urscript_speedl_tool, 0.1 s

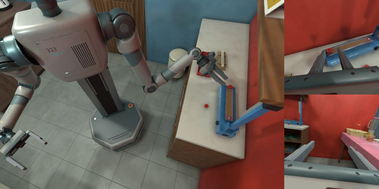R -619 763 126, 89 7 -44, -44 0 -90, 128. L 476 715 541, 74 47 -48, -54 0 -84, 44. Base. Camera 841, -5 84 54, 100 6 0

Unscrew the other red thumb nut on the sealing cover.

speedl(in_tool([0.000, 0.000, 0.000, 0.00, 0.00, 0.00]), a=5) # right
rq_move(0) # right
speedl(in_tool([-0.026, -0.011, 0.159, 0.00, 0.00, 0.00]), a=5) # left
rq_move(167) # left
set_base([0.000, 0.000, 0.00])
